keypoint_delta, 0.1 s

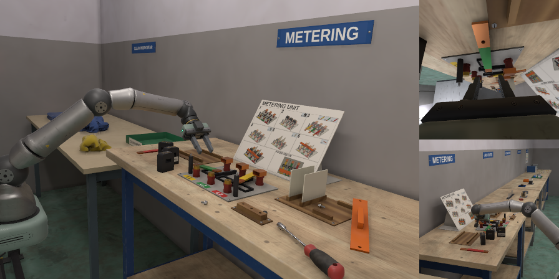R -5 303 1240, 43 62 -66, 84 -1 54, 41. Base. Camera 385, 1 21 98, 100 -4 0

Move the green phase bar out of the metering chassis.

R499521497501501500501501501
